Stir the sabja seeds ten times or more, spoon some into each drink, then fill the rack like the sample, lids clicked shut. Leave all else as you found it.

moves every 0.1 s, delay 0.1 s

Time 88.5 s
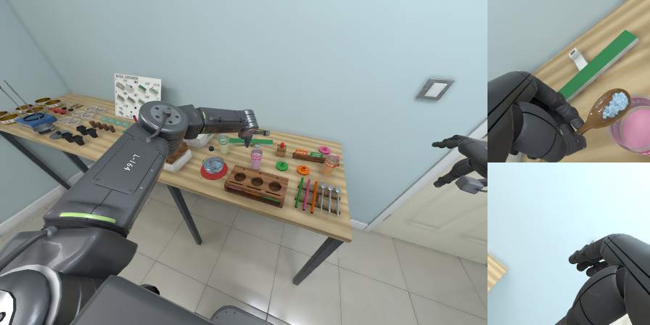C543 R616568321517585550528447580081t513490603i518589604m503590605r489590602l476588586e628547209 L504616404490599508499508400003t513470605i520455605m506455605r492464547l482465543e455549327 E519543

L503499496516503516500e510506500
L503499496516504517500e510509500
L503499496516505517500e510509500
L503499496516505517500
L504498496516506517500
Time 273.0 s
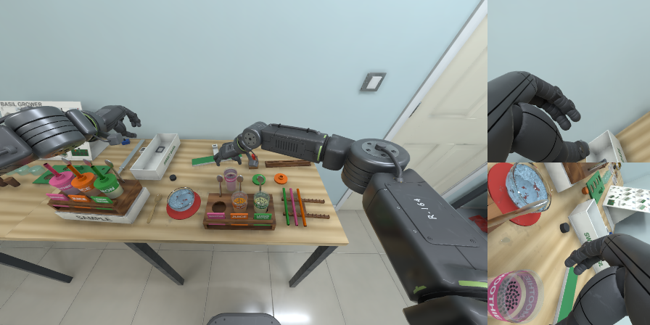C543 R485613369500593537400500499072t513497604i520581605m505582606r492534555l482533550e567560310 L420565353501586552501552414020t512477605i520444605m505444605r492466556l482467550e374548251 E500543

R503510496
R503521494
R503530493
R504531495
R503530496
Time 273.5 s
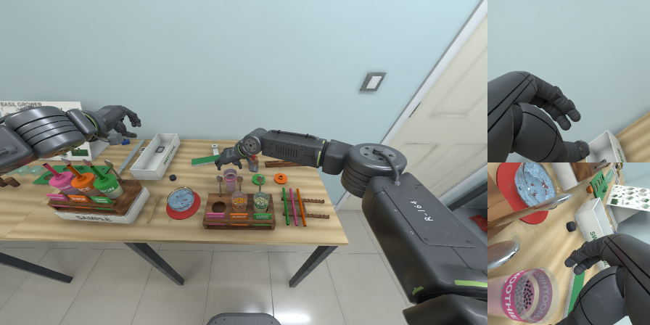C543 R486619368500593537400500499072t513497604i520581605m505582606r492534555l482533550e567563310 L420565353500586552501552414020t512477605i520444605m505444605r492466556l482467550e374548251 E500543

R502526498
R501518498
R501509499
hold
Rt500503500i500496500m500498500
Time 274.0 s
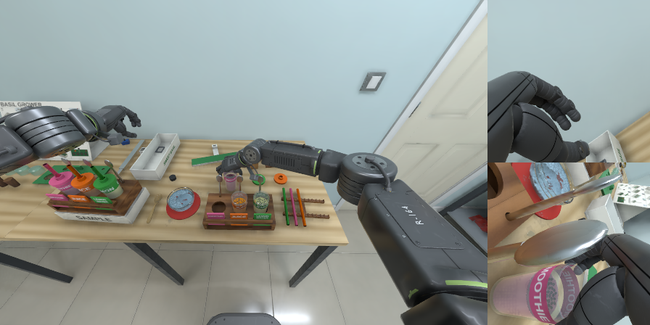C543 R486628368500593537400500499072t513497604i520581605m505582606r492534555l482533550e566569309 L420565353500586552501552414020t512477605i520444605m505444605r492466556l482467550e374548251 E500543

Rt500505500i500494500m500496500
Rt500505500i500494500m500496500
Rt500505500i500494500m500496500
Rt500505500i500494500m500495500
Rt499505500i500498500m500495500
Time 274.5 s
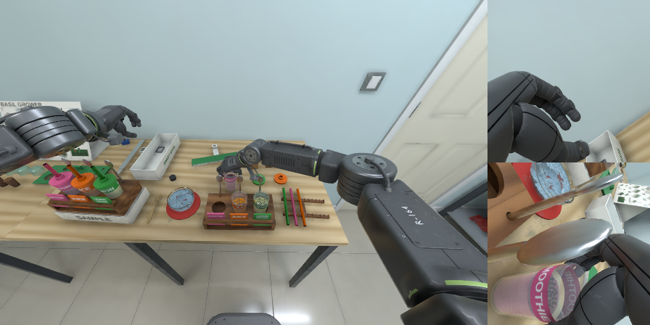C543 R486628368500593537400500499058t513504605i520573605m505576606r492534555l482533550e566569309 L420565353500586552501552414020t512477605i520444605m505444605r492466556l482467550e374548251 E500543

Rt499505500m500495500
Rt500504500i500501500m500495500
Rt500499500m500498500
Rt500504500i499496500m500498499
Rt500510499i499493500m500496499r500500498l500500498
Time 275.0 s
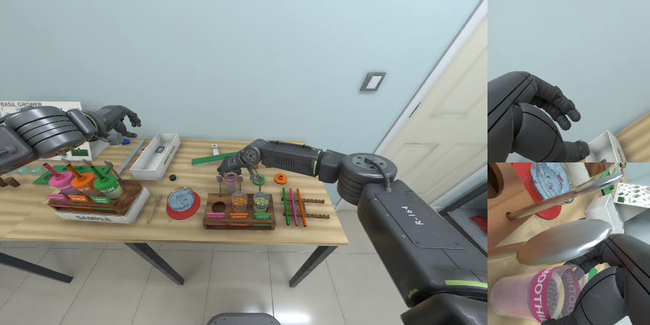C543 R486628368500593537400500499054t513506605i520573605m505572606r492534555l482533550e566569309 L420565353500586552501552414020t512477605i520444605m505444605r492466556l482467550e374548251 E500543

Rt501515499i499492500m500494499l501500498
Rm500494499r500500498
Rt501514499i500491500m500492499r500500498l501500498
Rt500514499r500500498
Rr500500498l500500498
